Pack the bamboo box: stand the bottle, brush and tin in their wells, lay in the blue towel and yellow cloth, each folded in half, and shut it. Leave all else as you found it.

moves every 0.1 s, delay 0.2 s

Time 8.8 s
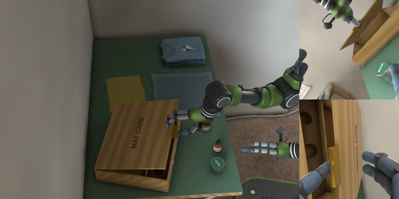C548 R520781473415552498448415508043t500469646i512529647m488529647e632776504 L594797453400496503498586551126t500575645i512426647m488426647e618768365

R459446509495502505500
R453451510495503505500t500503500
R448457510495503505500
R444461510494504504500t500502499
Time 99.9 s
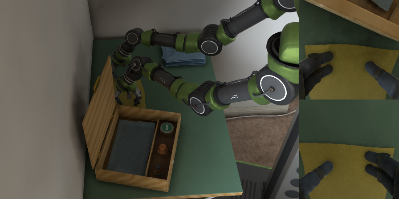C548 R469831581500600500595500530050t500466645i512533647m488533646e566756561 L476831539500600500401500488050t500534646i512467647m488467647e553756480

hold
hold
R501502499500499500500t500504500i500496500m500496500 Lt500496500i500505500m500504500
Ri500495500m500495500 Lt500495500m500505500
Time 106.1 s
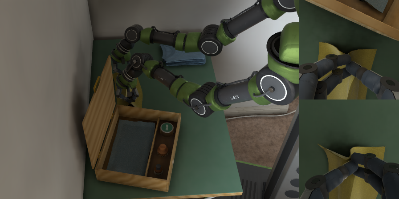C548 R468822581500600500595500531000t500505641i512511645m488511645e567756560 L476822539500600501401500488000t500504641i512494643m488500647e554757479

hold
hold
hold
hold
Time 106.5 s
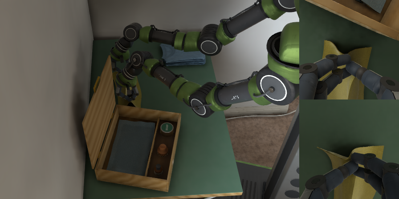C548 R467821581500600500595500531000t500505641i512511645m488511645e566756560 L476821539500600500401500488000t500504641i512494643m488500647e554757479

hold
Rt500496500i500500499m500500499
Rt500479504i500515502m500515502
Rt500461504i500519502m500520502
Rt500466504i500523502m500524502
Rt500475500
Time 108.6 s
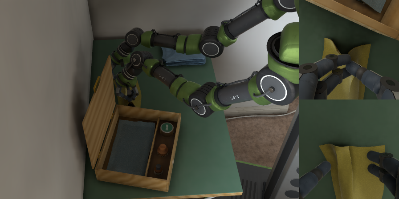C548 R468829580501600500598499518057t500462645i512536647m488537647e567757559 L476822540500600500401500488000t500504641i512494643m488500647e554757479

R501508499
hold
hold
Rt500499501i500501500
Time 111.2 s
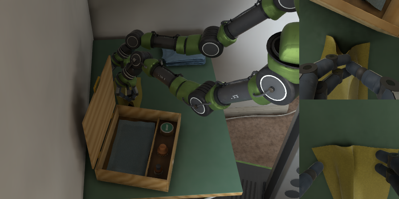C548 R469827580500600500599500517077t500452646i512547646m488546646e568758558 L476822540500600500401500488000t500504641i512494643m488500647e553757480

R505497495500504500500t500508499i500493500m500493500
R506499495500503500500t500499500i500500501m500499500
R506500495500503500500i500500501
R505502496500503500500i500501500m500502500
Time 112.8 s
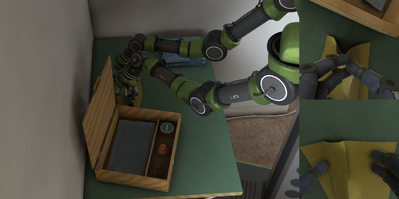C548 R471832577500600500599500510070t500456645i512543646m488543646e571760556 L476822540500600500401500488000t500504641i512494643m488500647e553756480

hold
Rt500508500i500491500m500491500
Rt500512500i500488500m500488500
Rt500512500m500488500
Rt500512500i500488500m500488500
Rt500512500i500501500m500488500
Rt500506500i500499500m500496500
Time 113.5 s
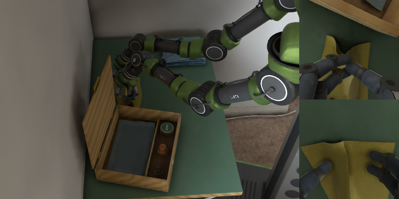C548 R472832578500600500599500510052t500467646i512539647m488533647e571760556 L476822540500600500401500488000t500504641i512494643m488500647e553756480

Rt500506498i500492499m500496499
Rt500511496i500485498m500493497
Rt500514495i500482498m500489497
hold
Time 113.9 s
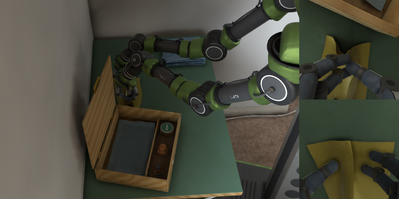C548 R471832577500600500599500510039t500475645i512539646m488525646e571760556 L476822540500600500401500488000t500504641i512494643m488500647e553756480

R500501499t500508498i500487498m500493499
Rt500506499i500490498m500494499
Rt500505500i500491499m500494500
Rt500504499i500492499m500495499
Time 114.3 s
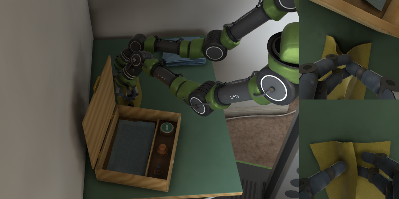C548 R472832577500600500599500510014t500489641i512524645m488514644e571760556 L476822540500600500401500488000t500504641i512494643m488500647e553756480

R501500499t500502501i500494500m500497500
R501501499t500499502i500497501m500500501
Rt500497503i500500501m500502502
Rt500496503
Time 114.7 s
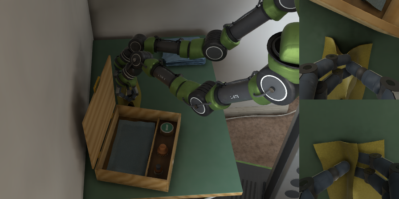C548 R471832577500600500599500510005t500492641i512518644m488510644e571761556 L476822540500600500401500488000t500504641i512494643m488500647e553756480

Ri500501501m500502501
Rt500497501m500502501
Rt500497501
Ri500502501
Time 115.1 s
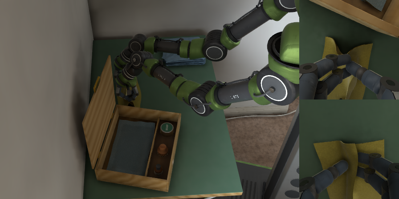C548 R471832577500600500599500510009t500489644i512519645m488512645e571760556 L476822540500600500401500488000t500504641i512494643m488500647e553756480

Rt500497501m500502501
Rt500497502i500502502
hold
Rt500497501m500502501
R501499499t500499501i500501501m500501501
Rt500504498i500497499m500496499
Rt500510496i500493498m500492497
Rt500513494i500489497m500489496
hold
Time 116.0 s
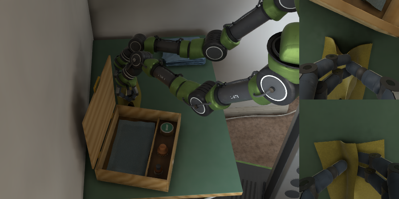C548 R471832577500600500599500510005t500491643i512518645m488510645e571761556 L476822540500600500401500488000t500504641i512494643m488500647e553756480

Rt500508496i500493498m500492497
Rt500508496
Ri500495499m500491497
hold
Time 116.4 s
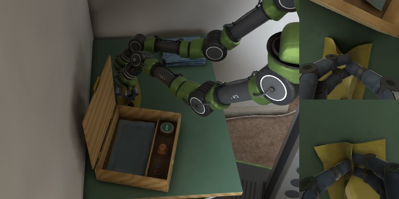C548 R471832577500600500599500510000t500494642i512511644m488509645e571761556 L476822540500600500401500488000t500504641i512494643m488500647e553757480

R501497499t500509496
R501494499
R501490499
R501488500m500490496
R501490500t500509496
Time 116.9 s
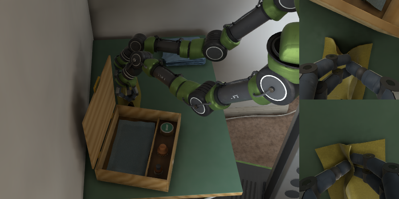C548 R471831577500600500599500511000t500495642i512510644m488509645e572761556 L476822540500600500401500488000t500504641i512494643m488500647e553757480

Ri500496498
hold
hold
hold
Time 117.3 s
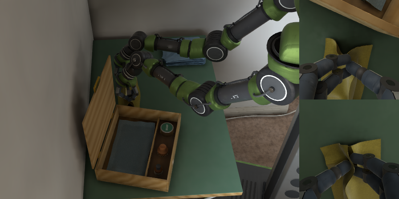C548 R471828578500600500599500510000t500495642i512509644m488509645e572761556 L476822540500600500401500488000t500504641i512494643m488500647e553757480

R501497499i500496499 L501497499
R501494499 L501494499
R501488499 L501489498
R501483499 L501484498500500501500
R502476498500500501500t500509496 L502476496500500502500
R504469497500500503500 L504470495500501503500
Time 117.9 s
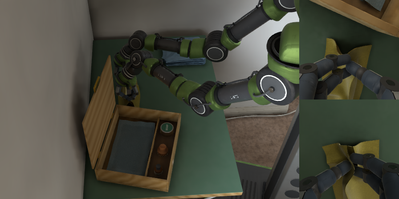C548 R471826578500600500599500510000t500495642i512509644m488509645e572761556 L476819540500600500401500488000t500504641i512494643m488500647e554757479

R506463495500500505500m500489496 L506463493500501505500
R508458493500500506500i500495498 L507459491501501507500
R510455490499499508500 L508455489501502509500
R510454488499499508500t500510496 L509456486501502510500
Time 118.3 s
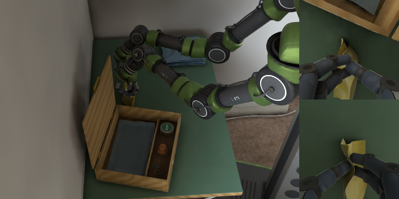C548 R473815577495600500599505510000t500495642i512509644m488509646e576764555 L477808538495600501401495489000t500504641i512494643m488500647e557760477

R512459482499498509500 L510459481500502510500
R513465476499497508500 L510466475500502510500
R514474467499496508500t500510495m500488495 L510474466500503509500
R515481460500495507500i500494498 L510482458500503507500
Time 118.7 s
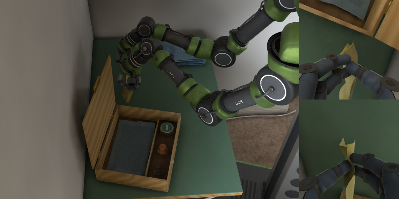C548 R476802573486599499598514512000t500495643i512509644m488509646e583769553 L480796534485599502402485491000t500504641i512494643m488500647e563766472

R516488452500494506500 L510488452500503506500
R516492449500494506500 L510492448500503506500
R516495446500494506500 L509495446499503506500
R515496446501493506500 L508496445499503506500
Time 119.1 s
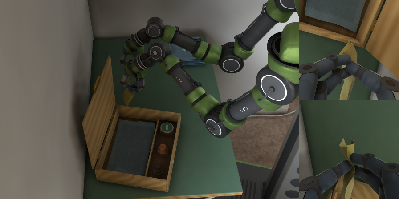C548 R480796559479598497596522517000t500495643i512509644m488509646e591773547 L483790521476597503403476495000t500504641i512494643m488500647e571772461

R512497445501493506500 L505497445499503505500
R509498445501493506500 L502498445499503505500
R505499445501493506500 L498499445499503504500
R502500445502493505500 L495500445499503504500
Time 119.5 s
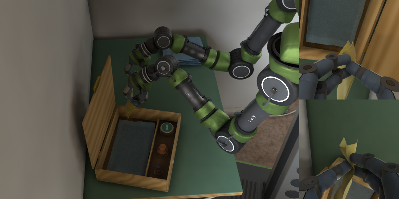C548 R485794539471596496592529526000t500495643i512509644m488509646e599776542 L485788500469595503405469499000t500504641i512494643m488501647e579777449

R500501446502493505500 L493501446
R498502447502493505500 L491502447500502503500
R495505452502494506500 L489505452500502503500
R492509458502495506500 L487509458500502504500
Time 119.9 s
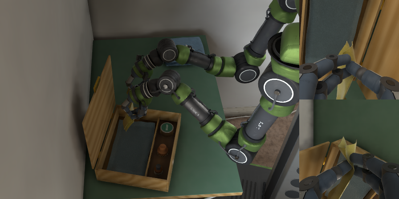C548 R485795521466594496588533534000t500495643i512509644m488509646e601776538 L483789482466594504406466502000t500504641i512494643m488501647e586779441

R488514466502496506500 L484514466500501504500
R485517473502497506500 L481517473500500504500
R484518480502498506500 L481518480500500504500
R485517485501499505500 L483517485
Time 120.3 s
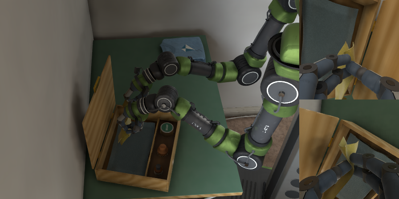C548 R482798509461592497584538539000t500495643i512509644m488509646e600776535 L478792470463593505407463504000t500504641i512494643m488501647e590779438

R489513490501500504500 L488513490500500503500
R493508493 L492508493
R497504497
L499501498
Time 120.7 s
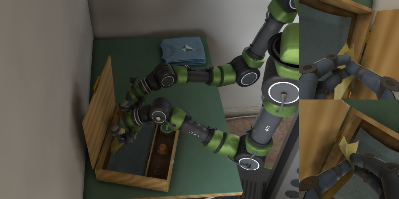C548 R477804504456590498582541540000t500496643i512509644m488509646e598775534 L472798465460591505409460504000t500504641i512494643m488501647e590779437

hold
hold
Rm500488495
hold
